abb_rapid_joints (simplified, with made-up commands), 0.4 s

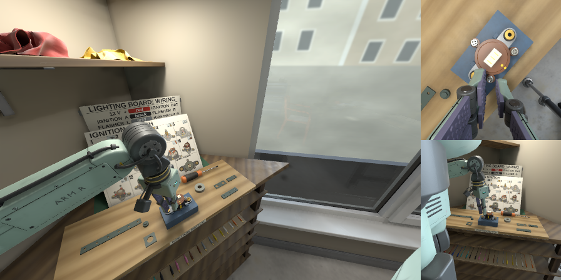R joints -59 101 57 132 -115 -97 -34, 549 -78 105, 12 -12 -98, -70 -71 0, 12. Torso joints 586. Base. Camera 236 -44 484, 77 -43 -47, -48 -87 0
MoveAbsJ [-59.1,101.4,57.3,131.5,-115.5,-97.0,-34.4], v10, fine, tool0;
g_MoveTo 12.0;
Set_torso [586.1];
Set_base [0.0,0.0,0.0];

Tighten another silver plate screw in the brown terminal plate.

MoveAbsJ [-60.4,110.0,59.6,133.1,-116.3,-92.4,-65.7], v100, fine, tool0;
Set_base [-0.2,0.1,0.0];
